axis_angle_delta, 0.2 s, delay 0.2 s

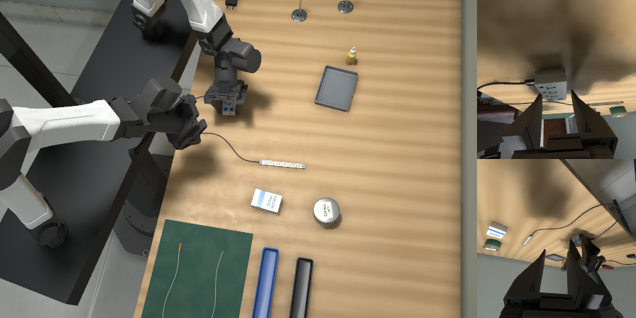R 290 32 115, 47 44 -77, -67 74 1, 40. L 325 171 14, 17 -60 -78, 97 26 1, 54. Camera 609 -343 1096, -18 33 -93, 94 33 -7

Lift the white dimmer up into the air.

right position: 0.2 0.1 0.1; rotation: -0.47 -0.77 0.43 1.2
left rotation: 0.19 0.95 -0.24 0.1; gripper: 4.7
